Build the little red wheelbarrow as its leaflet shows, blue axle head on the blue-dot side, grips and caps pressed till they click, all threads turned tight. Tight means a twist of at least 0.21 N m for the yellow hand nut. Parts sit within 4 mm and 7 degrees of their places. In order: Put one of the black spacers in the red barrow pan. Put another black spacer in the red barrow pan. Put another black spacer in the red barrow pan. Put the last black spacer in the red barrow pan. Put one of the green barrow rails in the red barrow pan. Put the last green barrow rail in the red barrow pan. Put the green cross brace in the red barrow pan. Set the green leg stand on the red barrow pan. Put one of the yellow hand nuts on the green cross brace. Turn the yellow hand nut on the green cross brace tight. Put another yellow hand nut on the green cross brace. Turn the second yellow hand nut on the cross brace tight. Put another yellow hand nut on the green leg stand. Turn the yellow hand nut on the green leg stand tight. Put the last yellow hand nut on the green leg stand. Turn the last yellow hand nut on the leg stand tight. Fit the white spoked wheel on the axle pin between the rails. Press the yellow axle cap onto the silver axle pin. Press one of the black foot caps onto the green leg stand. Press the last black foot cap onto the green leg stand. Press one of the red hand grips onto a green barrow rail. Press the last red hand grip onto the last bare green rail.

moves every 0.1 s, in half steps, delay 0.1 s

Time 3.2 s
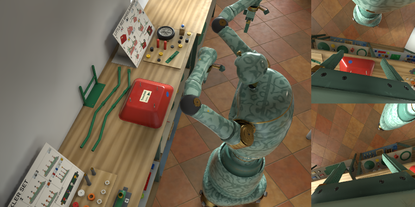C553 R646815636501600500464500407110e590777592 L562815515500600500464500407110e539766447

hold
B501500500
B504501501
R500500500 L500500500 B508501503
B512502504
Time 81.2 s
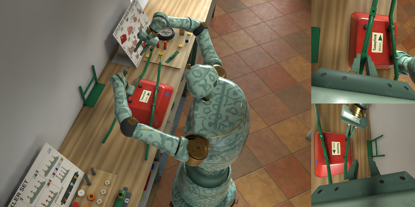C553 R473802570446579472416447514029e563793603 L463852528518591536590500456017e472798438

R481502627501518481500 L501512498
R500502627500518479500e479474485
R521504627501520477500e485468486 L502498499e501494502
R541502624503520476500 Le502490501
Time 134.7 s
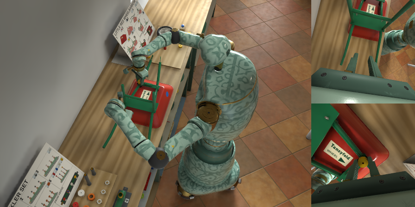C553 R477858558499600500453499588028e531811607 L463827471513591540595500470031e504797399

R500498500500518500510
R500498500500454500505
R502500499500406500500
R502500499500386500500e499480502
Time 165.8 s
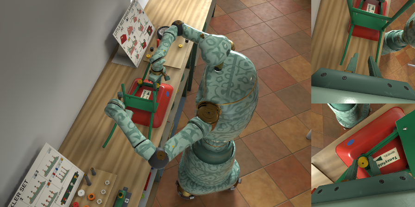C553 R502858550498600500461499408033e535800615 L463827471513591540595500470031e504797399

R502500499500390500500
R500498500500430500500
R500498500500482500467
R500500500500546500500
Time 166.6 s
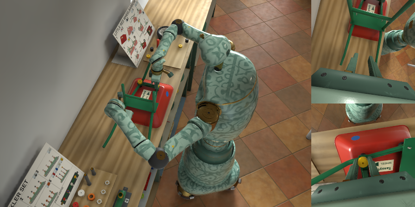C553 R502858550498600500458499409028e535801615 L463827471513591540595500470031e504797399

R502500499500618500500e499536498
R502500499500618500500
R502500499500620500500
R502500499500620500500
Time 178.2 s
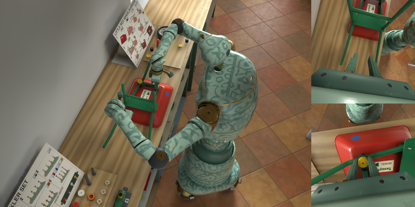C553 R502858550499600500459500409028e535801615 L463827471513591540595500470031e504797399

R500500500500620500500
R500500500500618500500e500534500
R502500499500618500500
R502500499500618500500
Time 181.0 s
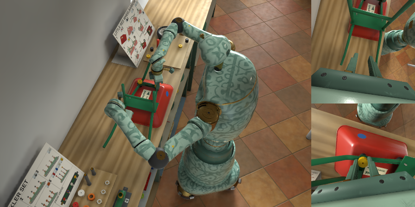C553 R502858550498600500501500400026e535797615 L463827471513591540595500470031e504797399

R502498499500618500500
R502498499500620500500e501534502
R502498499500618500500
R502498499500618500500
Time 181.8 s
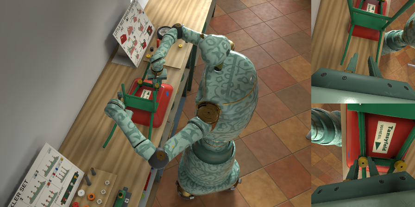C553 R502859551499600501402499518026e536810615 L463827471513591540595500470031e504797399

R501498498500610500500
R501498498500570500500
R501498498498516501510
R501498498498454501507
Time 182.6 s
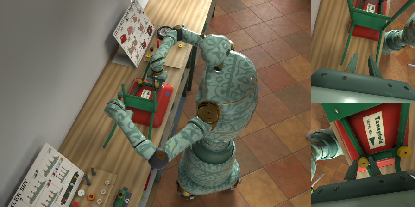C553 R502859550499600500401499514033e536808615 L463827471513591540595500470031e504797399

R502498499500382500500e498472501
R502498499498384501500
R500498500498384501500
R500498500500382500500
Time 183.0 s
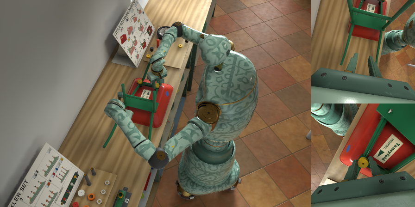C553 R502859550498600500426499432033e536801615 L463827471513591540595500470031e504797399

R502498499500382500500
R502500499500382500500e499478496
R500500500500390500500
R500498500500432500500
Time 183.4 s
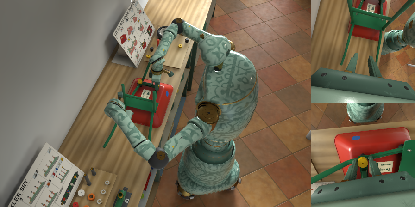C553 R502859550498600500505500400033e535796615 L463827471513591540595500470031e504798399

R502498499500484500467
R502498499500544500500
R502500499500592500500
R502500499500616500500e501530502
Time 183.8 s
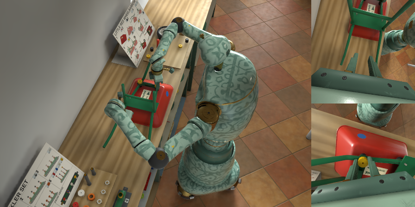C553 R502858550498600500502500400028e536797615 L463827471513591540595500470031e504798399

R502500499500620500500
R502500499500620500500
R502500499499618498500
R502500499499618498500e500536500
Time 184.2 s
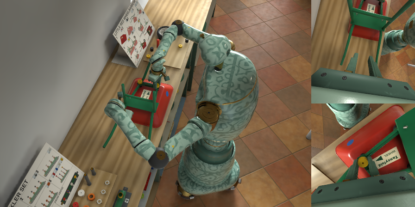C553 R502859550498600500424499435028e536803615 L463827471513591540595500470031e504797399

R502500499500618500500
R502500499500620500500
R501500498500618500500
R500500500500618500500e500538494
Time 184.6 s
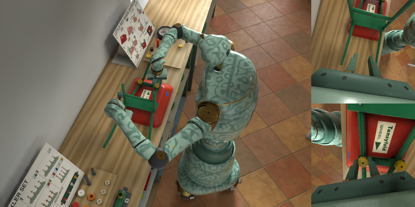C553 R502859551499600500402499518028e536810615 L463827471513591540595500470031e504797399

R500500500500610500500
R501500498500570500500
R501500498500526500500
hold
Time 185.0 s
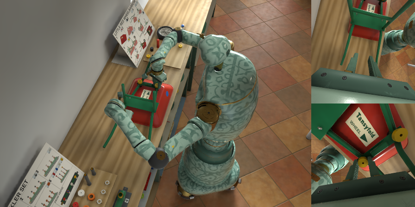C553 R502859551499600500432499573028e536814614 L463827471513591540595500470031e504797400

hold
R502500499498450501510
R502500499498400501505
R502500499500382500500e499470502
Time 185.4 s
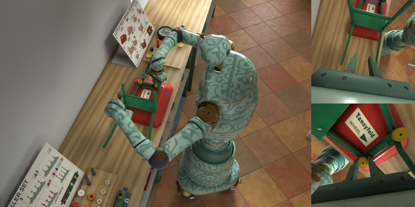C553 R502859551498600500417499555037e536811615 L463827471513591540595500470031e504797399

R500498500500382500500
R500498500500382500500
R500498500500382500500
R500498500500382500500e498472499
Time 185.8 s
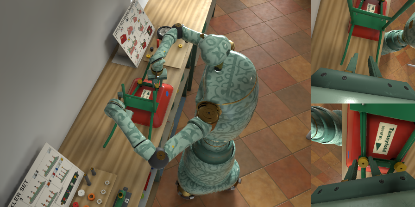C553 R502859550498600500405498470033e536804615 L463827471513591540595500470031e504797399

R502498499500382500500
R502498499500382500500
R502498499500382500500
R502498499500384500500
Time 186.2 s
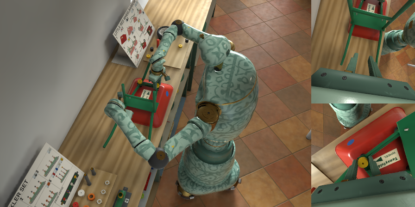C553 R502859550498600500462500407033e535798615 L463827471513591540595500470031e504797399

R500498500500388500500e502478499
R500500500499430498500
R500500500500482500467
R502498499500546500500
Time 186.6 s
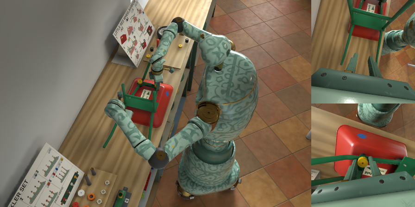C553 R502859550499600500525500403033e535795614 L463827471513591540595500470031e504797399

R502498499500594500500
R502498499500614500500
R502498499500620500500e501534504
R502498499500620500500
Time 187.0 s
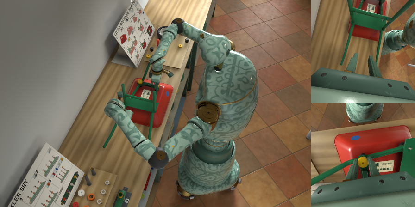C553 R502859550498600500459499409028e536800615 L463827471513591540595500470031e504797399

R502498499500618500500
R502498499500618500500
R502498499500618500500
R502498499500616500500e501538498
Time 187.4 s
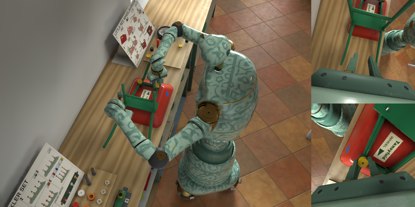C553 R502859551498600500403499475028e536806615 L463827471513591540595500470031e504797399

R502498499500618500500
R501498498500618500500
R501498498500612500500
R501498498498568501500
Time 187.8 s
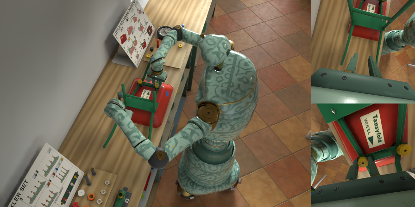C553 R502859551499600501418499558028e536813614 L463827471513591540595500470031e504797399

R502498499498524501500
hold
hold
R501498498500452500510
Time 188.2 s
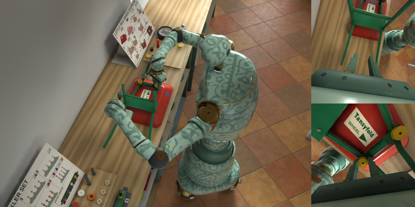C553 R502859551498600500432499573028e536814614 L463827471513591540595500470031e504797399

R501498498500402500505e497476503
R500498500500382500500
R501500502500382500500
R500498500500382500500
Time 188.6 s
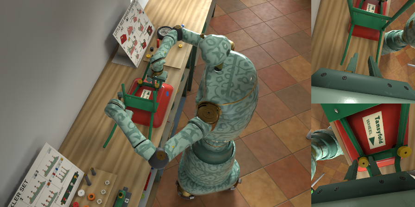C553 R502859550498600501401498514033e536807615 L463827471513591540595500470031e504797399

R502498499499380498500e501472504
R502498499499380498500
R500500500498382501500
R500498500498384501500
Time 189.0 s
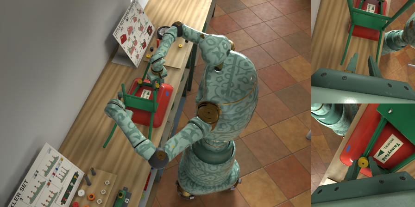C553 R502859550499600500426499432033e536801615 L463827471513591540595500470031e504797399

R502498499500382500500
R502498499500382500500e499476496
R502500499500390500500
R500500500500430500500
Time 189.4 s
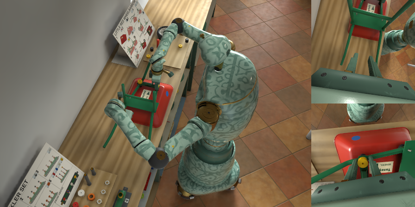C553 R502859550499600500504500400033e536795615 L463827471513591540595500470031e504797399

R500498500500480500467
R502498499500538500500
R502498499500578500500
R502498499500596500500
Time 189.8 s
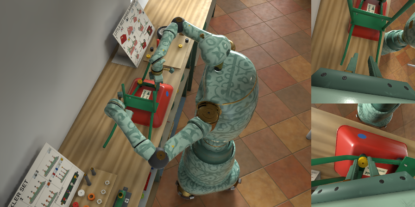C553 R502859550499600500505500400027e535796615 L463827471513591540595500470031e504797399

R502498499500600500500e501528504
R502498499500600500500
R502498499500602500500
R502498499500602500500
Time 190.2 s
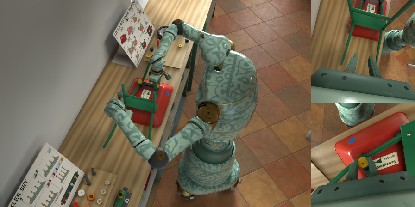C553 R502859550498600500437499422027e536801615 L463827471513591540595500470031e504797399

R502498499500594500500
R502498499500560500500
hold
R500498500500506500500
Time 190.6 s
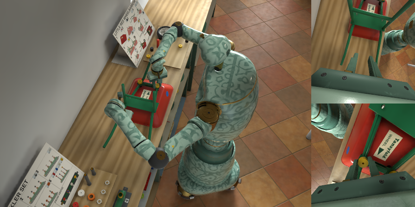C553 R502859550498600500407499464028e536804615 L463827471513591540595500470031e504797399

hold
R500498500500510500500
R500498500500544500500e500520500
R502498499500584500500
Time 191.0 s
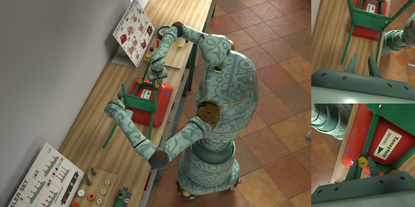C553 R502859550499600500404499471028e536806615 L463827471513591540595500470031e504797399

R502498499500602500500
R502500499500606500500
R502500499500604500500
R501500502500598500500e503532497
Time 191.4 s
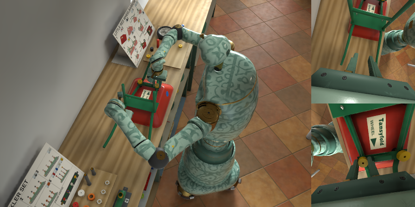C553 R502859550498600500410498543027e536811615 L463827471513591540595500470031e504797399

R502500501499564498500
hold
hold
hold
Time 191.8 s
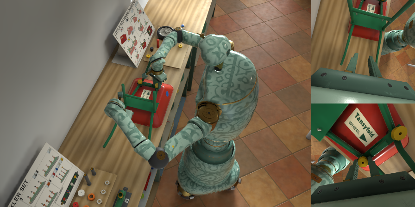C553 R502859551499600500432499573028e536814614 L463827471513591540595500470031e504797399

R500500500
R500500500502500499510 L499504502500500500504
R500500500500500500508 L485526521498504501500
L469552543495508504500
L457572561493510504500
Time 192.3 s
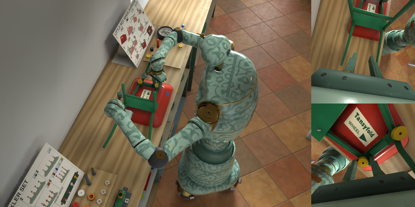C553 R502859550499600500432499573036e536814614 L460831474513591539595500468035e500799404

R500492500 L453580568493512504500
R502460499 L452586570495512504500
R502422501 L455586566495512504500
R506396513501500502500 L468586547495508504500
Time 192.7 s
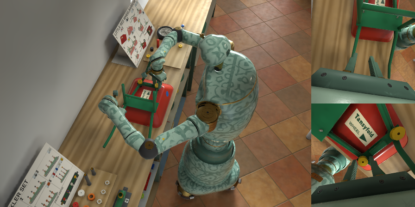C553 R502853551499600500432499573036e535809614 L450849488515593533592500460035e490804419

R512392528499500502500 L481582527497504503500
R524416560493498504500 L493564511
R535444590490496507503e576490580 L499544502
R541472609486496510500 L501520502
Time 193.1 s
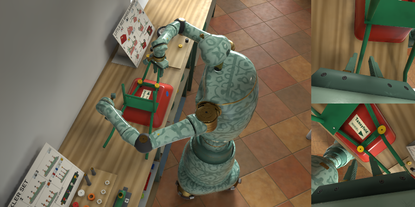C553 R506833560496600496431500572036e545799625 L447865493515594530590499457035e489811425

R542492613486496510500
R542498613488496510500
R544500614488496508500
R544500614486496508500
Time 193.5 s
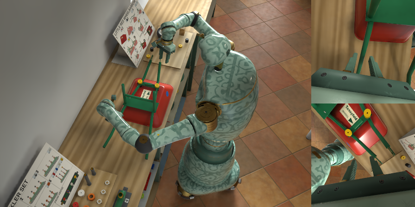C553 R515831584488598486429501570039e572803642 L447866493515594530590500457035e489811424

R542500613486496510500
R542500613489496512500
R542498613489496512500
R543498610488496510500
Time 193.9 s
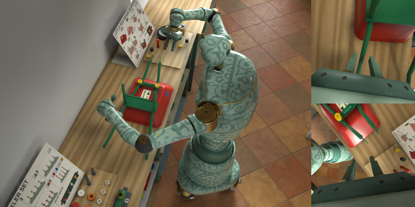C553 R524831609480595476426502567039e602803646 L447866493515594530590500457035e489811424

R541498611488498510500
R542498613488498510500
R542498613489496512500
R542498613489496512500
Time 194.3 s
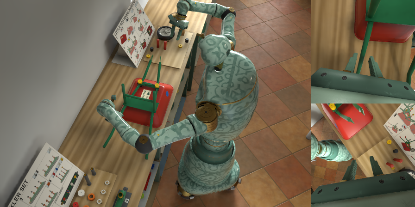C553 R533830633474591467424502566039e618799643 L447866493515594530590500457035e489811424

R542500615489496512500
R541514609489496512500
R539532603487496512500
R528564579488496510500
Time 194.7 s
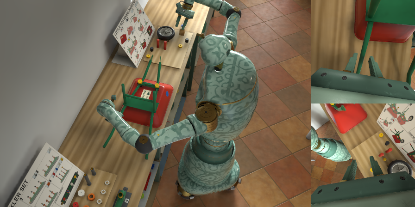C553 R543832657467584458422501563039e621798643 L447866493514594530590500457035e489811424

R518596553490496509500
R507614525492498509500
R502622508494498508500
R499622498493498506500
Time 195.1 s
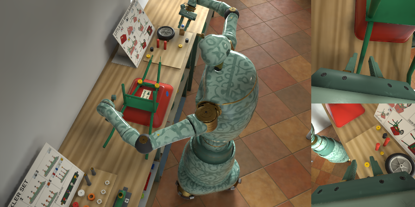C553 R546853667462578451421500561039e618802644 L447866493514594530590500457035e489811424

R499618496495500504500
R499598498
R501574498
R501540498
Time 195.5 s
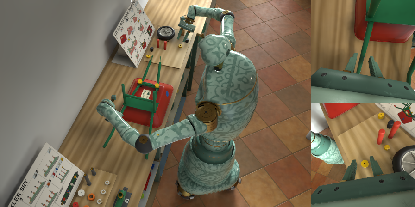C553 R546876667461576448420500560039e612809645 L447866493515594530590500457035e489811424

hold
hold
hold
hold
hold
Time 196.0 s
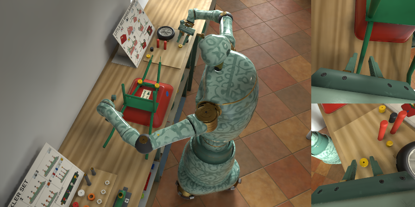C553 R546879667461576448420500560039e611809645 L447866493515594530590500457035e489811424

hold
L502498501
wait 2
L500500500
R502502499 L499504498
R501514498 L499520498
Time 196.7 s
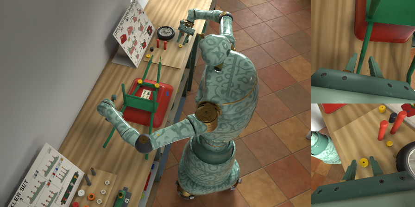C553 R546879667461576448420500560039e611809645 L447866493515594530590500457035e489811425

R501524498 L499536496
R499526498 L499540498
R500522500 L499534498
R502514499 L500518500
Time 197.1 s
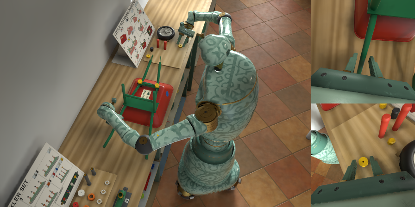C553 R546884667461576448420500560039e609811645 L446874493515594530590500457035e489815425

R502504499501500502461 L502506499500500500466
hold
hold
hold
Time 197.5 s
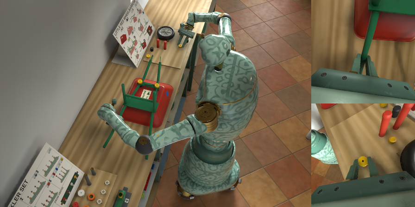C553 R546885667460576448420499560026e609812645 L447875493515594530590500457015e489815425

R500492500
R499458498
R494424493500498500500
R468416476502492499500
R436426454501488498500
